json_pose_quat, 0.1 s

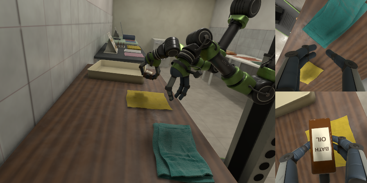R 618 -113 971, 8 -43 -90, -96 21 -19, 46, tips 0 -31 144, 12 32 146, -12 32 146. L 547 235 992, 0 0 -100, 84 54 0, 24, tips 0 21 145, 12 -20 146, -12 -20 147. Base. Camera 758 852 1249, -8 -92 -37, -99 5 10
{"right": {"position": [0.618, -0.113, 0.971], "rotation": [0.103, 0.593, -0.773, 0.202], "gripper": 0.046, "thumb": [0.000, -0.031, 0.144], "index": [0.012, 0.032, 0.146], "middle": [-0.012, 0.032, 0.146]}, "left": {"position": [0.547, 0.235, 0.992], "rotation": [0.001, 0.477, 0.879, 0.000], "gripper": 0.024, "thumb": [0.000, 0.021, 0.145], "index": [0.012, -0.020, 0.146], "middle": [-0.012, -0.020, 0.147]}, "base": [0.000, 0.000, 0.000]}

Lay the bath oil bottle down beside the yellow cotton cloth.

{"right": {"position": [0.622, -0.098, 0.938], "rotation": [0.136, 0.636, -0.735, 0.193], "gripper": 0.031, "thumb": [0.000, -0.010, 0.139], "index": [0.012, 0.015, 0.142], "middle": [-0.012, 0.015, 0.142]}, "left": {"thumb": [0.000, 0.022, 0.146], "index": [0.012, -0.020, 0.147], "middle": [-0.012, -0.021, 0.147]}}
